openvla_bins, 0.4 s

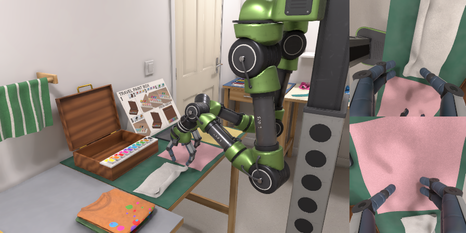R 70 140 1349, 2 94 35, 81 19 -55, 50, tips 0 -34 146, 12 33 147, -12 32 146. L 27 184 1152, 2 94 34, -92 -12 38, 50, tips 0 34 145, 12 -33 147, -12 -32 147. Base. Camera 640, -2 -94 -34

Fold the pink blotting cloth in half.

135 124 135 128 128 128 58 128 136 128 128 121 128 128 121 128 128 123 140 128 130 128 54 128 118 128 128 138 128 128 138 128 128 128 128
